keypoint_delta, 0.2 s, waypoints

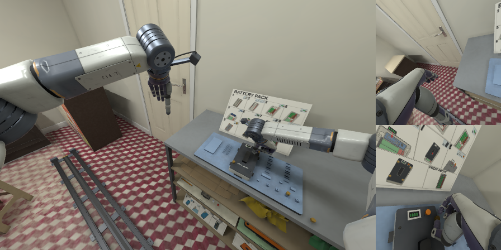R 387 520 465, -1 100 0, 96 1 26, 7, tips 17 31 106, 18 63 108, 7 43 70, -10 40 61, -21 40 55. L -83 219 446, 0 100 0, 23 0 -97, 96, tips 15 12 123, 21 -106 124, 4 -106 125, -13 -107 122, -28 -104 102. Base. Camera 561, 0 58 81, 100 0 0

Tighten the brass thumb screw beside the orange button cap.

R502500501505500489491500512t500500500i500500500m500500502r500500502l500500501 L500500500
